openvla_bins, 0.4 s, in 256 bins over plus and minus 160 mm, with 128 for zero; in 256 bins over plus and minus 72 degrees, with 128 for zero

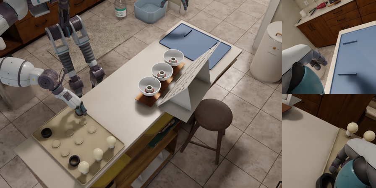R -343 87 1515, 11 53 84, 75 52 -42, 41, tips 21 16 154, 21 100 155, 9 54 93. L 225 -596 1865, 0 63 78, -99 -11 9, 119, tips 22 22 148, 30 -138 149, 6 -138 150. Camera 1267, 0 -63 -78

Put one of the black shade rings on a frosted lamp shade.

128 129 129 128 128 128 71 128 133 128 128 124 128 128 128 128 128 128 128 128 128 128 255 128 128 128 128 128 128 128 128 128
